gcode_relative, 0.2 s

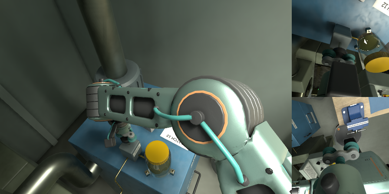R 382 62 1321, 0 0 -100, 0 -100 0, 40. L 332 770 988, -1 0 -100, 6 -100 0, 40. Camera 125 501 1537, 54 40 -74, 48 -87 -12

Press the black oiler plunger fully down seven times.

T1 G91 G1 X0.0 Y-0.1 Z0.0
T2 G91 G1 X0.3 Y0.3 Z-16.6
